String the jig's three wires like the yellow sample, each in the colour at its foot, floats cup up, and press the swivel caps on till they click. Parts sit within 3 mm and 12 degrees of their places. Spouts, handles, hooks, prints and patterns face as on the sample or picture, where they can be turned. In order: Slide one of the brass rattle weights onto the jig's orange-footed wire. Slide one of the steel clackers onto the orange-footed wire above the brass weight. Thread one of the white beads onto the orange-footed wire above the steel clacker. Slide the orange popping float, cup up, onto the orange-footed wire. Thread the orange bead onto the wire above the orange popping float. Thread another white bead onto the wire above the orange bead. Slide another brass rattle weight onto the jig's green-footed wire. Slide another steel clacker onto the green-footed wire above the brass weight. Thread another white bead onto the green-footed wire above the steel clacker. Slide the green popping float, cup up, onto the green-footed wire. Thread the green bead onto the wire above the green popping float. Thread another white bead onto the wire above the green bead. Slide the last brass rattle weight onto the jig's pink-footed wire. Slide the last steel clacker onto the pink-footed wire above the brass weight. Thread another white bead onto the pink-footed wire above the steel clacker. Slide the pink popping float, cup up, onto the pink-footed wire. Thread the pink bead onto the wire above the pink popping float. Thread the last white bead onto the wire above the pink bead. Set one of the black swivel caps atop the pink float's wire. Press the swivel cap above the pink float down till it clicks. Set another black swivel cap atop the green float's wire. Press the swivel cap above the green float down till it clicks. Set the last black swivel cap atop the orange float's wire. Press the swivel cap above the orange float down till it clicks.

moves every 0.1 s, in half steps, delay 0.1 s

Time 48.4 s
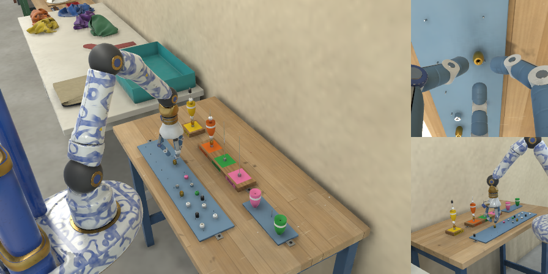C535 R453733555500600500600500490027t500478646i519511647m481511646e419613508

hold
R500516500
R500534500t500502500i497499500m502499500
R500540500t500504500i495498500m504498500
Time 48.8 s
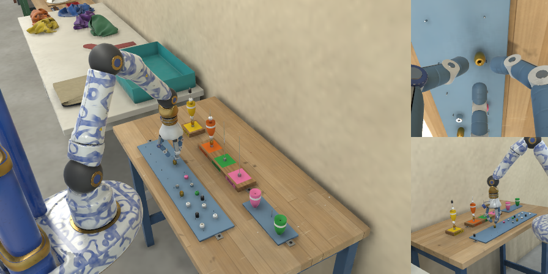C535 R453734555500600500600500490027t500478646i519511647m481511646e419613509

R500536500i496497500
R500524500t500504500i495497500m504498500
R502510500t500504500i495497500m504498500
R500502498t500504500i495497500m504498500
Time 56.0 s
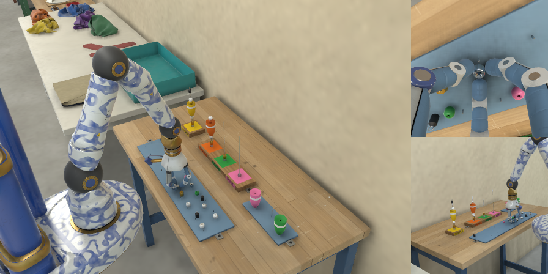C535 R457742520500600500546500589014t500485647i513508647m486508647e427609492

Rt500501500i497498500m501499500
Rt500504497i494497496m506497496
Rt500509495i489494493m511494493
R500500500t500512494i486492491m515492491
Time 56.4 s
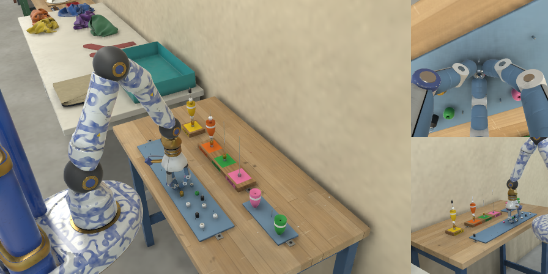C535 R458742520500600500546500589009t500488647i510506647m488506647e427609493

R500486500t500511494i487492492
R500470500
R505446505
R515430510500498500500
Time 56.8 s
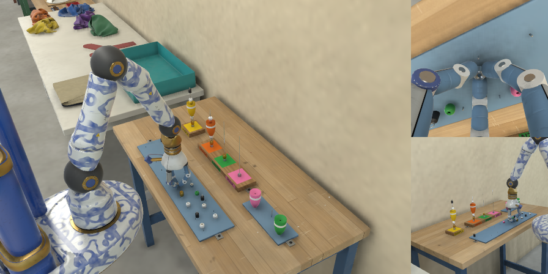C535 R458739520500600500546500589007t500489646i510506646m489507646e425608491

R529422522500496500500
R544420532500496500500
R553424539500496500500
R557428544500494500500
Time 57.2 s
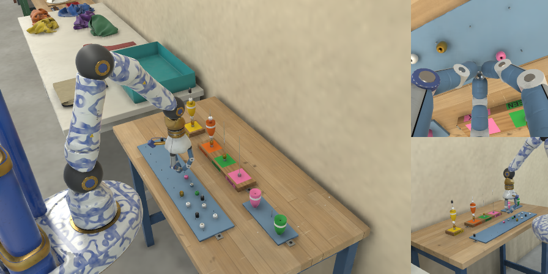C535 R464723524500600500544500590007t500489646i510506646m489507646e418604486

R559432544500494502500
R559432544500494500500
R559432544500494500500
R558430546500492500500
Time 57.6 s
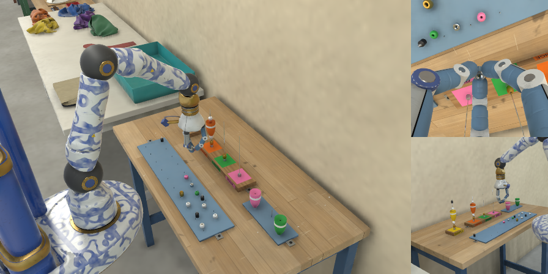C535 R476708533500600500540500591007t500489646i510506646m489507646e421606487

R562436547500492500500
R566440549500494500500t500510495m513491492
R570452554500496500500
R571464556500496498500
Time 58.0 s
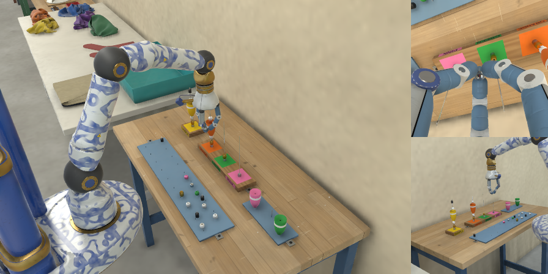C535 R489693543499600500536500593007t500489646i510506646m489506646e429610493

R559482544
R542496530
R522500517
R507502507500498500500
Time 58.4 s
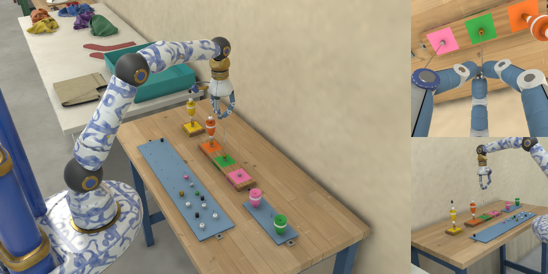C535 R502688553500600500534501594007t500489646i510506646m489506646e439618501

R500500500
hold
R500502500
R500512500
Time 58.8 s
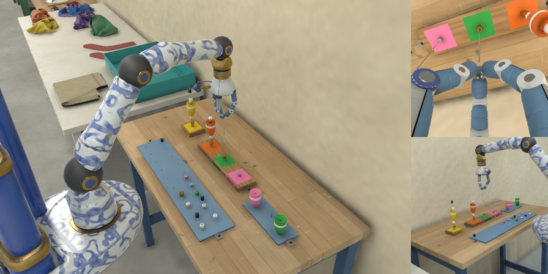C535 R502688553500600499533501594007t500489646i510506646m489506646e440619502

R500524500
R500526500
R500524500
R500524498
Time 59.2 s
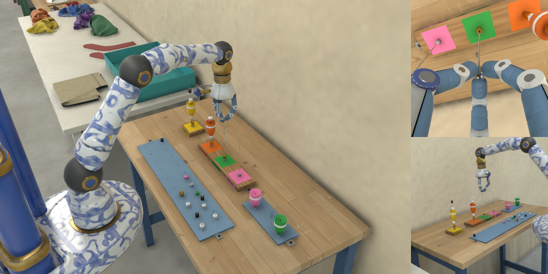C535 R502693554500600499533501594007t500489646i510506646m489506646e441620502

R500528498
R500540500
R500554500
R500566500
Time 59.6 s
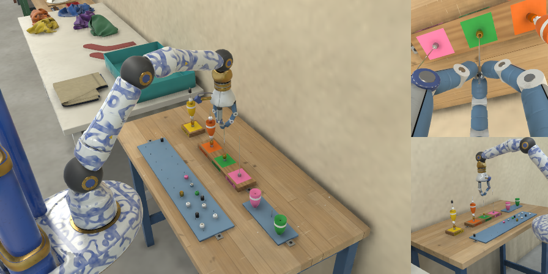C535 R503701553500600499533501594007t500489646i510506646m489506646e441621502

R500572500t500507496i490494494m510493494e518514502
R500556500t500503499i497498498m504498498
R500536500t500499500i501500500m500501500
Rt500499500i501501500m499501500
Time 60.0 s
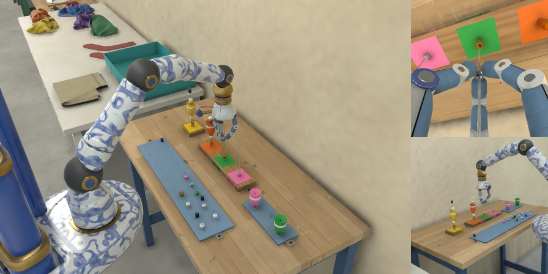C535 R503714553500600499533501594008t500488647i510506646m489506647e445623503

R500504500t500498500i501501500m498501500
Ri502501500m498501500
Rt500495500i505503500m495502500
Rt500493500i506503500m495503500
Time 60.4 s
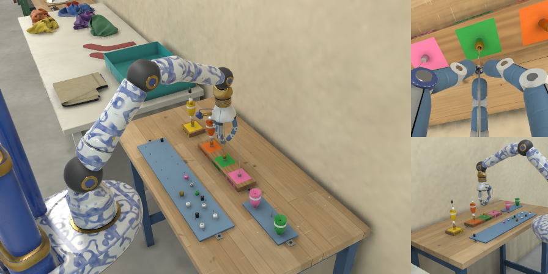C535 R503716553500600499533501594013t500486647i512507647m486508647e445624504

Ri505503500
R498498498
R494498485
R488498466
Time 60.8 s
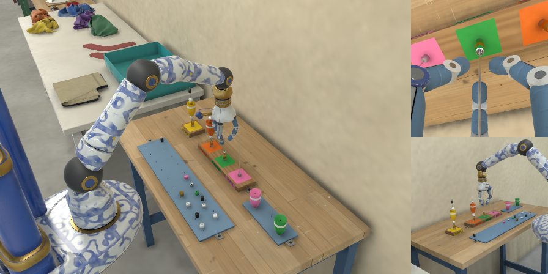C535 R502716553500600500533501594025t500479647i517510647m482510647e445624504

R481500443
R474502424t500499500i501500500m499501500
R469512411500498500500
R470522405500494500500m499500500
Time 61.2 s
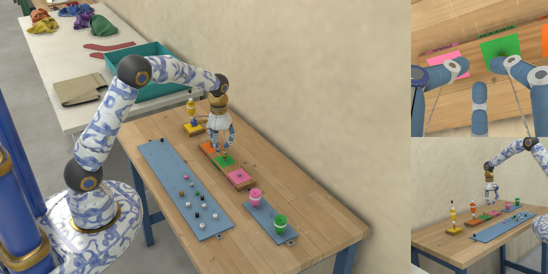C535 R498716539500600500533500594026t500479647i518511647m482511647e441617497

R470532403500488500500
R470536403500482500500
R469536403498480502500
R470536403498480502500
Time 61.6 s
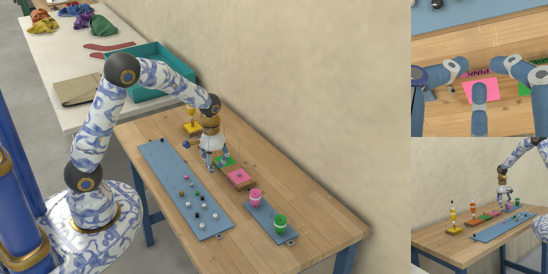C535 R491723518501600501523499597027t500478647i519511647m481511647e435611487

R470536403498480500500
R472534409500482500500
R477526428500486502500
R485518450498492502500
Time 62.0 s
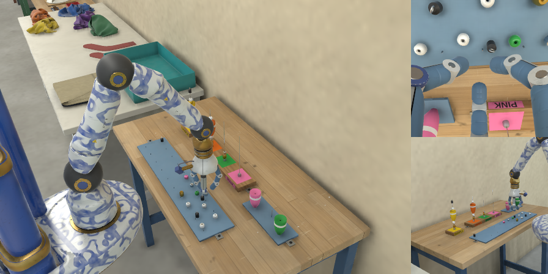C535 R484731498500600501509499600027t500478647i519511647m481511647e433608479

R491510475498496500500
hold
hold
R500500500
R500502500
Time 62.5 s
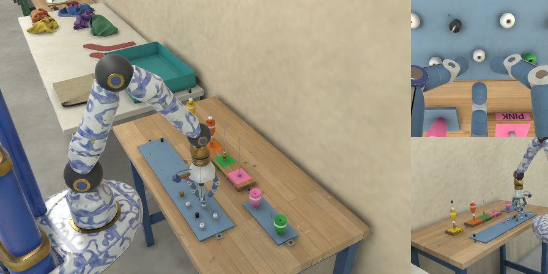C535 R483733493500600500506500600027t500478647i519511647m481511647e432608477

R498518500
R498534500t500503500i497499500m503499500
R498540498t500505500i495498500m505497500
R498536498t500505500i495497500
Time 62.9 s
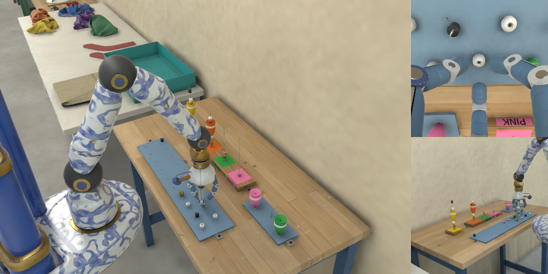C535 R483736493500600500506500600027t500478647i519511647m481511647e435609477

R500524500t500505500i495497500m505497500
R500512500t500505500i495497500m505497500
Rt500505500i495497500m505497500
Rt500501499i498499499m502499499
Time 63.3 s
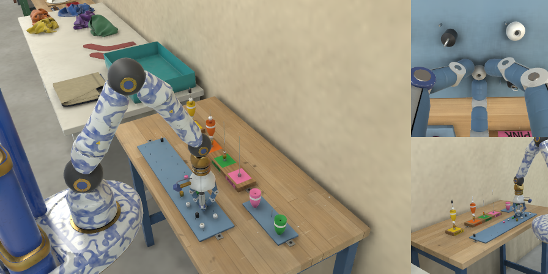C535 R483742493500600500506500600013t500485647i513507647m487507647e440612478

Rt500505497i494496496m507496496
R500502500t500509495i489493493m512493493
R500498500t500511494i486492491m514492491
R500484500
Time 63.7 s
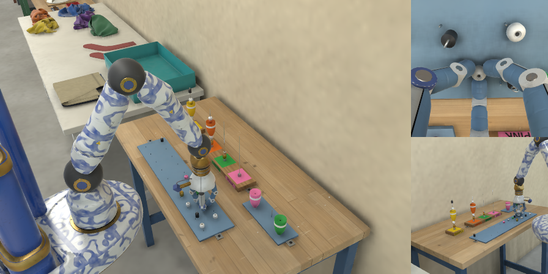C535 R482742493500600500506500600011t500486646i511506646m488507647e440612478

R500468502t500510495i487493492
R503446510i487493493
R507426523
R515420542
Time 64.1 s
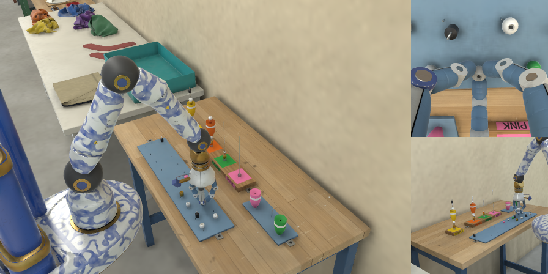C535 R483738493500600500506500600010t500487646i511506646m488507646e435609477

R520424561500502502500
R524428574500504502500
R526430578
R526432578500502500500
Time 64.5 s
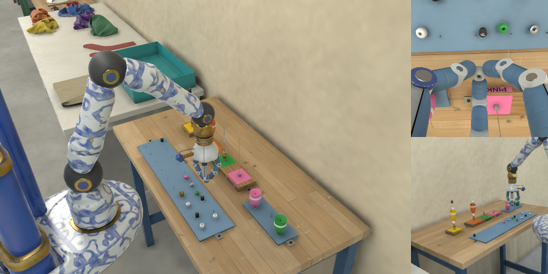C535 R487719506500600500508500600010t500487646i511506646m489507646e428606479

R526432580500504500500
R526432580502504500500
R526434578502504500500
R528436580
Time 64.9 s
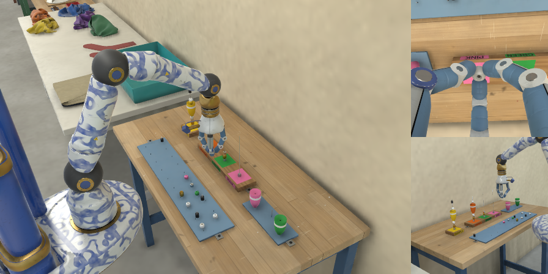C535 R492704523500600500510500599010t500487646i511506646m489507646e429608484

R529442585500502500500
R530452591500502500500
R530464591
R524482576502502498500
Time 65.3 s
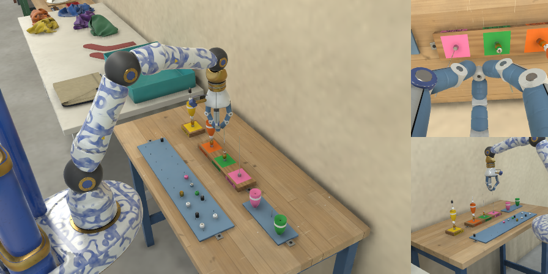C535 R498691541500600499512501599010t500487646i511506646m489507646e436613492

R519496553
R510500528
R503500508500500500500
R500500500i487494492m513491492
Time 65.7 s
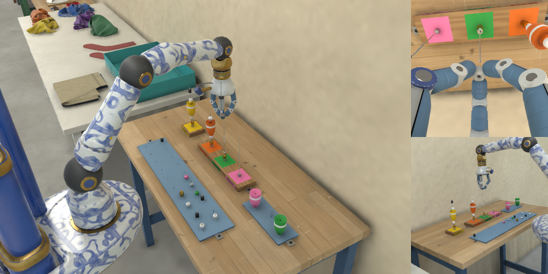C535 R503688553500600500513500599010t500487646i511506646m489507646e442619499

hold
hold
hold
R500512500
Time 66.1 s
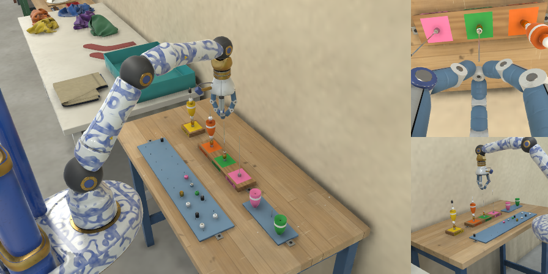C535 R503688554500600500513500599010t500487646i510506646m488506646e442619500

R502526500
R502528500
R500524500
R498522500
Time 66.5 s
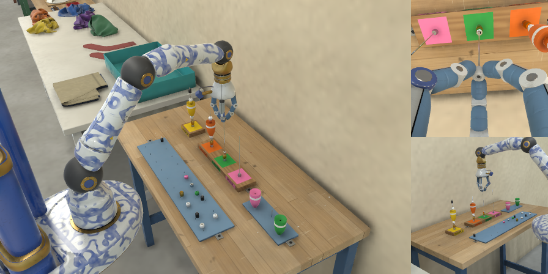C535 R503693554500600500513500599010t500487646i510506646m488506646e442620500

R500528500
R500540500
R500554500
R500568500i488493493
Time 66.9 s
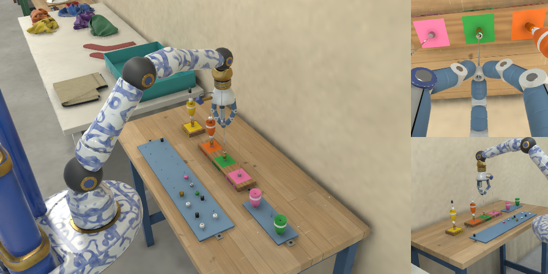C535 R503699554500600500513500599010t500487646i510506646m488506646e443621500

R500572500t500508496i491495495m510494494
R500556500t500503499i497498499m504498499
R498534500t500499500i500501500m499500500
R500514500t500499500i501501500m499500500
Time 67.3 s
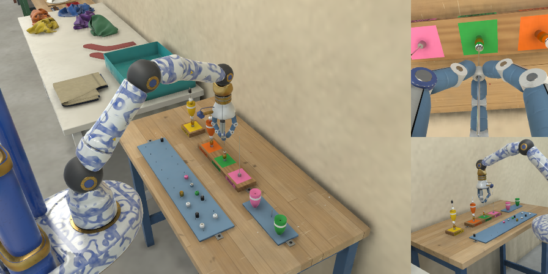C535 R503714554500600500513500599010t500487646i511507646m488507647e446624502

Rt500498499i501501499m499501499
R500500500t500498499i502501499m499501499
Rt500494500i505503500m495503500
Ri506503501m495503500
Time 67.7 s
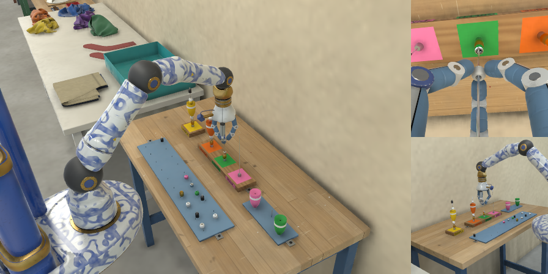C535 R503716554500600500513500599015t500484646i512508646m486507646e446624502

Rt500496501
R500496500
R500482500m499501500
R500464500
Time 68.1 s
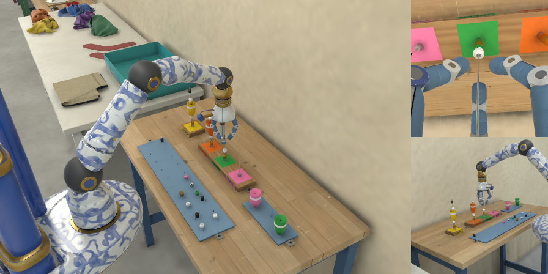C535 R503715554500600500513500599026t500479646i518511646m481510646e446624502

R500440500i501500500
R500420498
R499406496
R499404490t500497500i503502500m498502500
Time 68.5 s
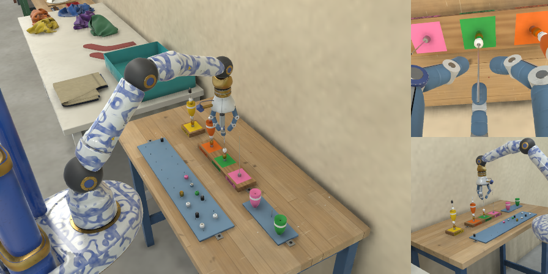C535 R503703554500600500513500599027t500479647i519511646m481511646e444621501

R498434455t500491500i507504500m493504500
R499470417t500488500i510506500m490506500
R500492395
R502502393
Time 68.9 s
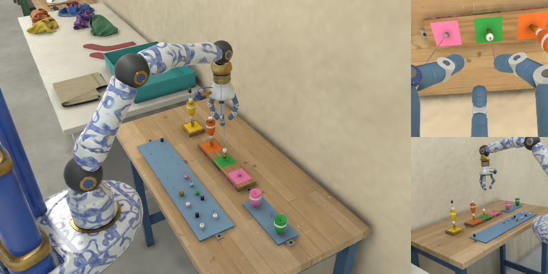C535 R502689544500600500513500599041t500471647i524514646m475514646e439615494

R512510397
R523520400
R537530406
R548538414
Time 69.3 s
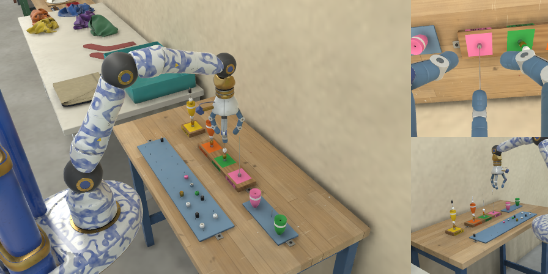C535 R505691521500600500513500599051t500466647i529517647m471517646e434610484

R553542418
R555544421
R553544418
R555542419
